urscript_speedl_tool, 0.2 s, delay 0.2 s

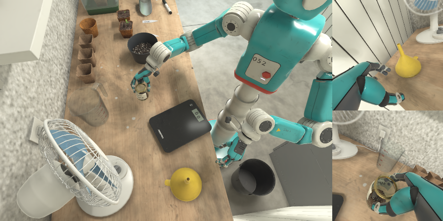R -118 622 420, -1 87 -50, -100 0 2, 44, tips 10 5 83, 16 59 83, 4 59 83, -7 27 37, -14 27 35. L 156 619 158, -47 88 3, 28 11 95, 44, tips 10 -4 82, 16 -58 83, 4 -58 82, -7 -27 43, -14 -26 39. Camera 738, -3 89 46, 100 3 0

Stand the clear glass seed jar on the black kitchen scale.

speedl(in_tool([0.134, -0.138, 0.085, 0.39, 0.00, -0.60]), a=5) # right
rq_move(139) # right
set_thumb([0.000, 0.000, 0.000]) # right
set_index([0.000, 0.000, 0.000]) # right
set_middle([0.000, 0.000, 0.000]) # right
set_ring([0.000, 0.000, 0.000]) # right
set_little([0.000, 0.000, 0.000]) # right
speedl(in_tool([0.038, -0.089, 0.006, 0.21, 0.45, -0.32]), a=5) # left
rq_move(79) # left
set_thumb([0.000, 0.000, 0.000]) # left
set_index([0.000, 0.000, 0.000]) # left
set_middle([0.000, 0.000, 0.000]) # left
set_ring([0.000, 0.000, 0.000]) # left
set_little([0.000, 0.000, 0.000]) # left
